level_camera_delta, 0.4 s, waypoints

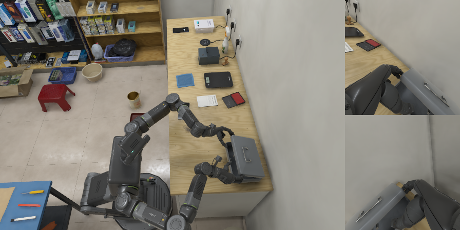R 287 1237 491, 60 55 57, 62 12 -77, 81, tips 15 0 124, 23 97 125, 7 94 125, -10 40 66, -21 39 60. L 277 1238 681, 65 56 -51, -54 -12 -83, 81, tips 15 0 124, 24 -97 125, 6 -95 125, -10 -40 66, -22 -39 60. Base. Camera 2275, -4 81 58, 100 5 0

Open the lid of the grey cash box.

R552450506500498491485t500501500i501488501m499500500r500500500l500500500 L552450499501501491485t500500500i501510501m500500500r500500500l500500500 B500500500
